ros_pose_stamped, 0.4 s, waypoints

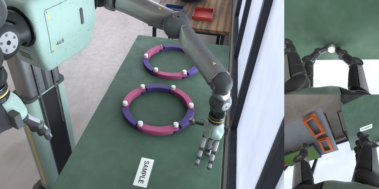R 399 -469 439, 0 0 -100, 0 100 0, 126, tips 0 -75 145, 23 74 147, 0 74 147, -23 74 147. L 659 128 23, 1 -8 -100, -13 99 -8, 20, tips 0 19 145, 23 -100 131, 0 -18 147, -23 -102 129. Base. Camera 849 -692 934, -41 67 -62, 85 52 1
right_pose: {position: {x: 0.3987, y: -0.4685, z: 0.4390}, orientation: {x: 0.000, y: -1.000, z: -0.001, w: 0.001}}
right_gripper: {position: 0.1261}
right_thumb: {thumb_x: 0.0000, thumb_y: -0.0753, thumb_z: 0.1451}
right_index: {index_x: 0.0230, index_y: 0.0736, index_z: 0.1467}
right_middle: {middle_x: 0.0000, middle_y: 0.0736, middle_z: 0.1467}
right_ring: {ring_x: -0.0230, ring_y: 0.0736, ring_z: 0.1467}
left_pose: {position: {x: 0.6593, y: 0.1277, z: 0.0231}, orientation: {x: -0.066, y: 0.997, z: -0.039, w: 0.001}}
left_gripper: {position: 0.0196}
left_thumb: {thumb_x: 0.0000, thumb_y: 0.0189, thumb_z: 0.1453}
left_index: {index_x: 0.0230, index_y: -0.1005, index_z: 0.1311}
left_middle: {middle_x: 0.0000, middle_y: -0.0184, middle_z: 0.1471}
left_ring: {ring_x: -0.0230, ring_y: -0.1022, ring_z: 0.1290}
base: {forward: 0.0000, left: 0.0000, turn_left: 0.000}

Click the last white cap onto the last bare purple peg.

right_pose: {position: {x: 0.3984, y: -0.4681, z: 0.4393}, orientation: {x: 0.000, y: -1.000, z: -0.001, w: 0.001}}
left_pose: {position: {x: 0.6592, y: 0.1284, z: 0.0230}, orientation: {x: -0.067, y: 0.997, z: -0.039, w: 0.002}}
left_gripper: {position: 0.0000}
left_thumb: {thumb_x: 0.0000, thumb_y: 0.0059, thumb_z: 0.1405}
left_index: {index_x: 0.0230, index_y: -0.0939, index_z: 0.1361}
left_middle: {middle_x: 0.0000, middle_y: 0.0008, middle_z: 0.1395}
left_ring: {ring_x: -0.0230, ring_y: -0.0963, ring_z: 0.1338}
base: {forward: -0.0001, left: 0.0001, turn_left: 0.000}
